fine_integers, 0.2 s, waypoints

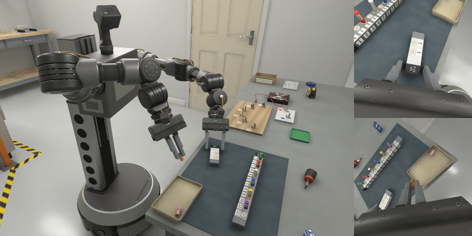R 552 -434 119, 49 -21 -85, -67 -71 -21, 10. L 645 -215 18, 11 -64 -76, -99 -11 -6, 54. Camera 714 -1014 571, -25 85 -47, 96 28 0
55200,-43390,11932,27716,-11959,8658,1042,64531,-21502,1785,19241,-17627,7643,5420

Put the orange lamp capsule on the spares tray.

56046,-46272,10932,27282,-9861,9615,0,64474,-21316,2385,19206,-17599,7628,5420
